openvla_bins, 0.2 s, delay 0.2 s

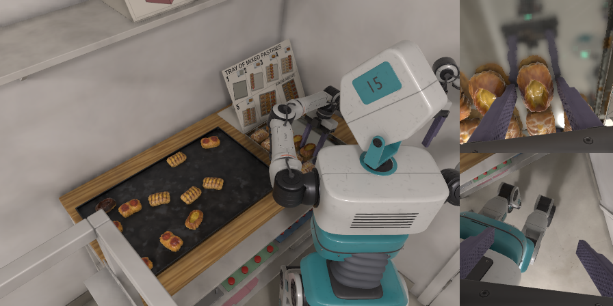R 583 -35 1248, -13 79 60, 97 0 22, 128. L 341 -18 1638, -23 81 54, 66 54 -53, 62. Base. Camera 1183, 0 -70 -72

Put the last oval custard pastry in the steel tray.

128 128 128 128 128 128 255 124 116 111 128 128 126 124 128 128 128
